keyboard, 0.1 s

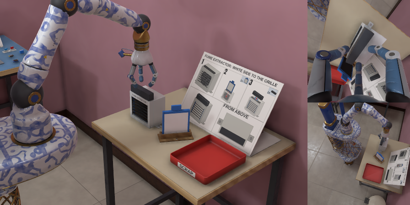R -46 767 1629, 1 100 0, 78 -1 63, 53, tips 0 -35 147, 30 17 146, -30 17 146. Base. Camera 1736, 0 47 88, 100 0 0

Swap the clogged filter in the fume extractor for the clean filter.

> d1 f8 x13 thumb 0 5 -2 index -7 -3 -3 middle 7 -3 -3
